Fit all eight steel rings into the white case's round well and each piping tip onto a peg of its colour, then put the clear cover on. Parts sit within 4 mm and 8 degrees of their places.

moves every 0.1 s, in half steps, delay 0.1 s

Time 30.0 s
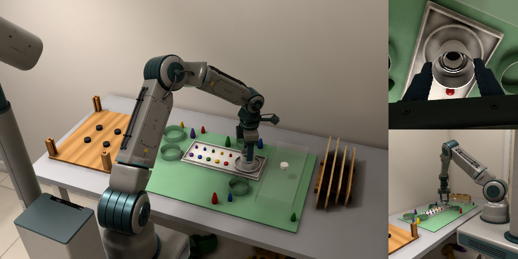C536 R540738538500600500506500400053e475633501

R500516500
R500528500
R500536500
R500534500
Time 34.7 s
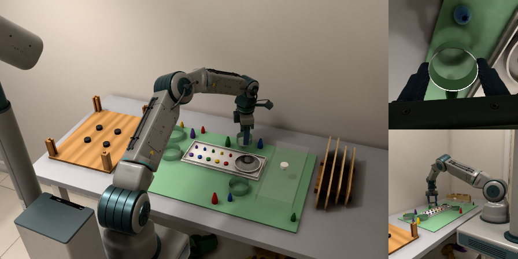C536 R540742569500600500506500400062e479653515

R501460401
R499486392
R502502392
R500512412
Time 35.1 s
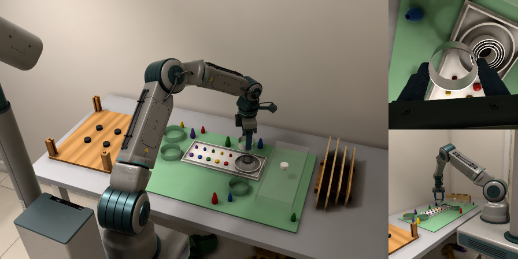C536 R540735552500600501506501400062e475638506

R499518442
R499516470
hold
R500502497
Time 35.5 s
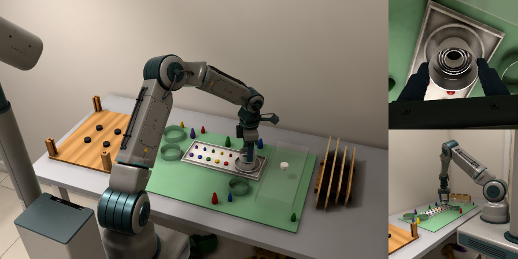C536 R540738538500600500506500400062e475633502

hold
hold
R500510500
R501522502
R501534502
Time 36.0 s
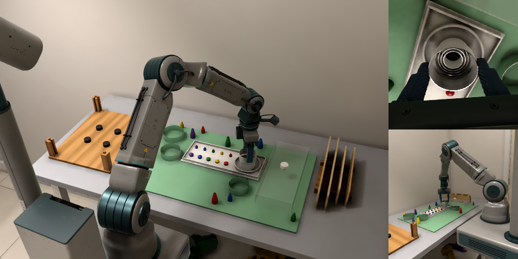C536 R540740538500600500506500400062e475633502

R500536500
R500532497
R500522500
R500512500
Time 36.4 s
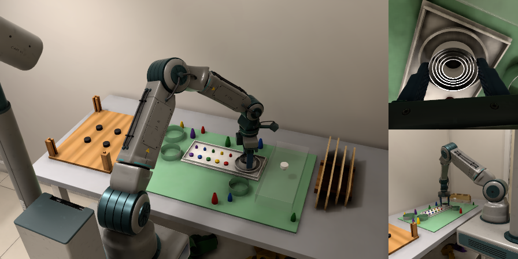C536 R540746538500600500506500400062e477636504

hold
hold
R500502500500500500511
hold
